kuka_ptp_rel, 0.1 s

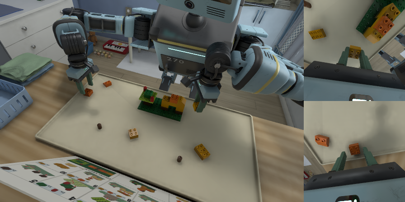R joints 140 75 -95 117 -83 95 -48, 451 -380 47, 0 0 -100, 100 1 0, 52. L joints 135 33 -79 119 104 -100 20, 425 107 100, 0 0 -100, -93 -38 0, 31. Torso joints 244. Base. Camera 888 47 552, -67 -18 -72, -32 94 6

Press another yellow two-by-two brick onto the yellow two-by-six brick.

R: PTP_REL {A1 0.62, A2 0.11, A3 0.42, A4 0.13, A5 0.44, A6 0.63, A7 0.09}
L: PTP_REL {A1 3.68, A2 -2.39, A3 -0.51, A4 -1.95, A5 2.80, A6 0.36, A7 -0.90}
L: GRIP(0.0)
SET_torso({t1 -4.4})
